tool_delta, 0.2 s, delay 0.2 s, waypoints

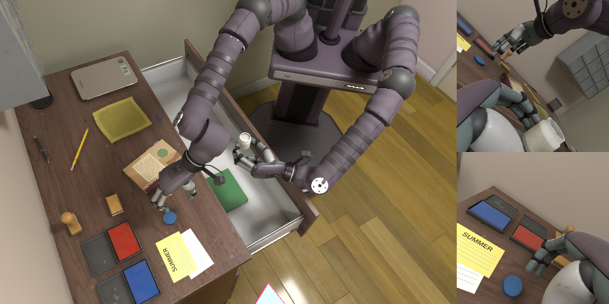R -94 890 400, -1 100 -7, -90 -4 -44, 60, tips 15 5 140, 24 80 140, 7 80 140, -9 32 70, -22 32 62. L 105 876 602, -58 0 81, 81 0 58, 33, tips 15 -17 140, 23 -66 140, 6 -66 141, -9 -37 57, -23 -36 52. Camera 1171, 5 84 54, 100 -6 0

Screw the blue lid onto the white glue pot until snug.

R508524509506494490501t500501500i500500500r500500499l500500500 L500501499500500500485t502474493i498514496m499513494l500501500
